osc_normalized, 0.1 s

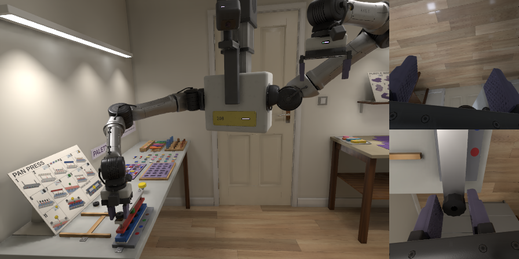R 571 -281 903, 0 0 -100, -51 86 0, 37. L 342 336 1347, 0 0 -100, 0 -100 0, 94. Base. Camera 1069 288 1333, -88 -44 -19, -44 90 -5

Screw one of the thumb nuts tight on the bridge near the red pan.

[0.000, 0.000, 0.000, 0.000, 0.000, 0.000, 0.51, 0.000, 0.000, 0.000, 0.000, 0.000, 0.000, -1.00, 0.000, 0.000, 0.000]
